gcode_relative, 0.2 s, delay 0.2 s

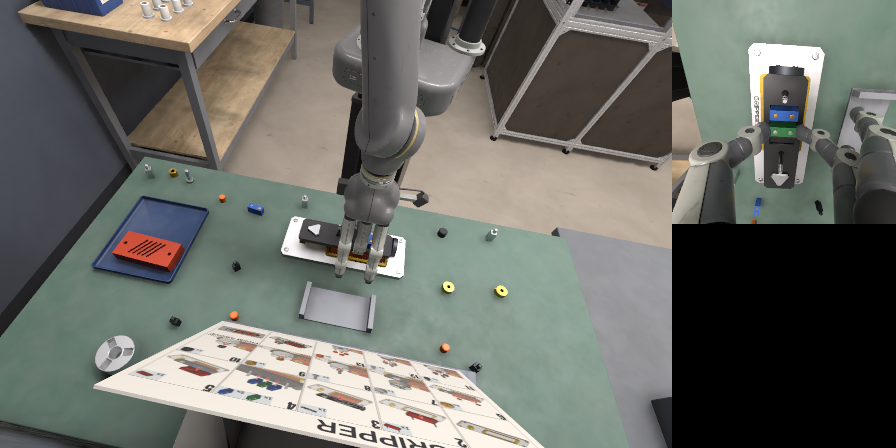R 417 137 70, 0 0 -100, 95 31 0, 30, tips 0 -29 175, 30 95 176, 0 24 177, -30 95 176. Base. Camera 817 231 641, -56 -22 -80, -47 88 9

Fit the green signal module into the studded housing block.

G91 G1 X-0.1 Y0.1 Z2.2 A0.0 B0.0 C0.0 S36.5
M100 (thumb) 0.0 -4.2 0.3
M100 (middle) 0.0 3.8 0.4
